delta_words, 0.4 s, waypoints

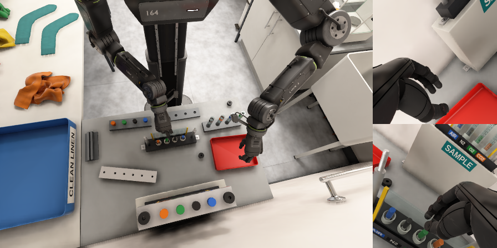R -21 704 240, 16 98 -11, 20 -14 -97, 1, tips 13 32 104, 20 45 105, 5 45 105, -8 36 47, -18 35 43. L 268 636 137, 0 100 0, -3 0 100, 25, tips 13 -21 104, 20 -58 106, 6 -58 105, -8 -34 55, -18 -33 50. Base. Camera 829, 7 93 36, 100 -8 0

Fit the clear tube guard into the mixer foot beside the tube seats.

R right 0 open 7t500496500i500504500m500504500r500499500l500500500 L right 0 open 5t500503500i500497500m500497500r500500500l500500499 B500500500
